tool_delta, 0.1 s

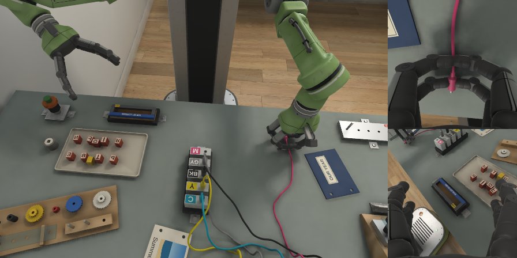R -268 474 479, 65 57 -50, -69 18 -70, 126, tips 18 -74 147, 18 74 147, -18 74 147, -18 -74 147. L 259 618 357, -1 100 -4, -100 -1 -4, 0, tips 19 6 130, 18 -3 130, -18 -11 129, -18 11 129. Base. Camera 625, 0 84 55, 100 1 0

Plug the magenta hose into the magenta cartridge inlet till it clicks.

R500500500500500500500 L506506480496513504500t499479482i500531470m500530476r500470475 B500500500
